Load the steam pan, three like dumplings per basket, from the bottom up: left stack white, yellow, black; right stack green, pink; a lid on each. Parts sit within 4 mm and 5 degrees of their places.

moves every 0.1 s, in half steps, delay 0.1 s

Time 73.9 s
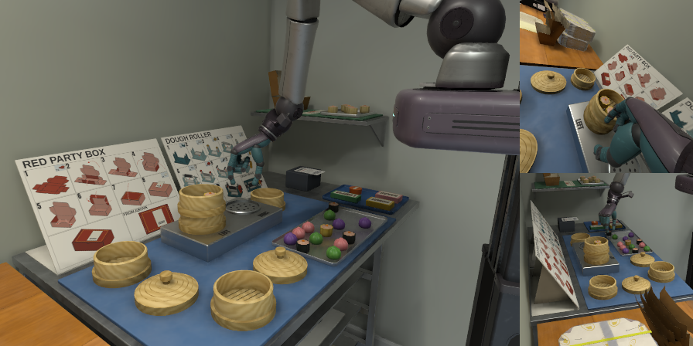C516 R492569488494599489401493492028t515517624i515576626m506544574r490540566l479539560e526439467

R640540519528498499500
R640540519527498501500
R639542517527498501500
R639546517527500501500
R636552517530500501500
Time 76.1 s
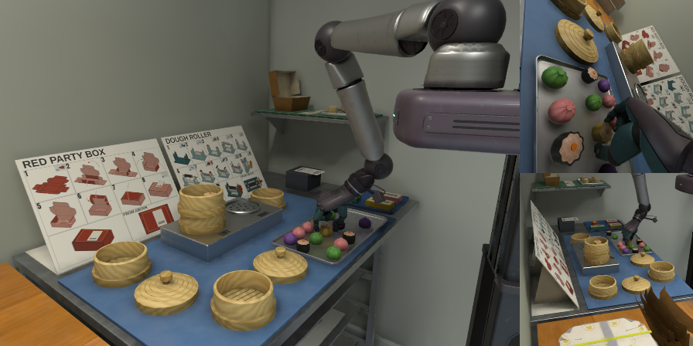C516 R547607498493596526401495489023t515520624i515573626m506544574r490540566l479539560e544477491

Ri500494500
Rt500502500i500497499
Rt500503500i500496499m500500498r500501498l500500498
Rt500506499i500494499m500500497r500500497
R501496499m500500497r500500497l500500497
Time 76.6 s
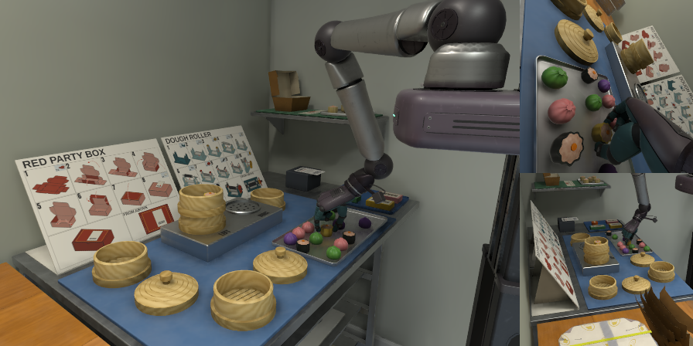C516 R547607498493596526401495489020t515522625i515570625m506544573r490540565l479539559e544477491

R501486499m500500497r500500497
R500470497
R491444497500498500500m500500498r500501498l500501498
R479418496500494500500
R453402497500488500500
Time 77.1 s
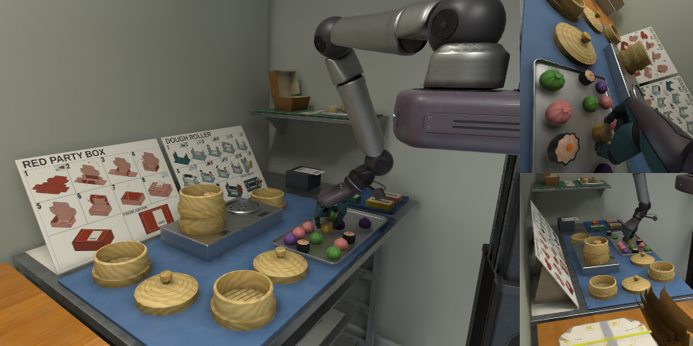C516 R546603497493596526401496489019t515523624i515569626m506544569r490541561l478540556e543473491

R428398494500482500500
R402408492500480500500
R388418489500478500500
R377432487500476500500
R372442488500476500500
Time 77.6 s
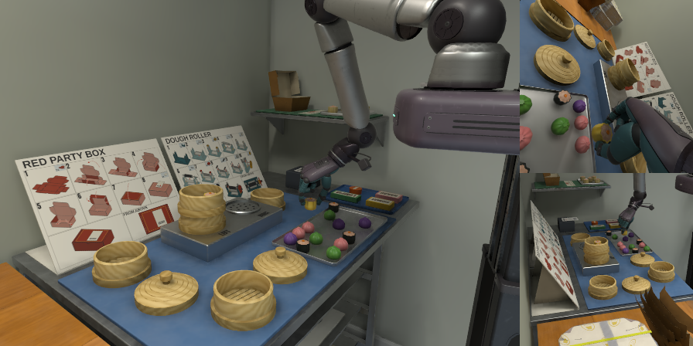C516 R529583497490596525403496476018t515523624i515568626m507544568r490541560l478540555e532450479

R368450490500476500500
R365454490501476501500
R364456488501476501500
R364456488501476501500
R363456490500476500500
